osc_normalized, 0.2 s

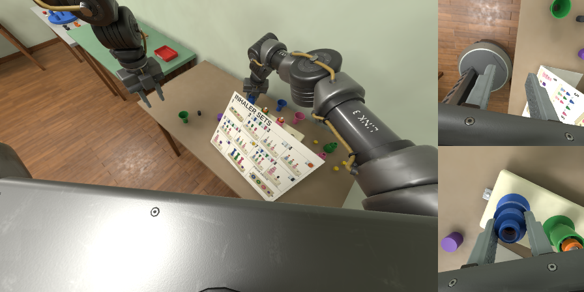R 721 -112 975, 20 0 -98, 0 -100 0, 35. L 473 261 1170, 0 0 -100, 71 -71 0, 40. Camera 117 5 1539, 47 4 -88, 9 -100 0

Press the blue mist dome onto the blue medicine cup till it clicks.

[-0.003, -0.001, 0.004, 0.000, 0.000, 0.000, 0.57, -0.001, 0.000, 0.000, 0.000, 0.000, 0.000, 0.27]
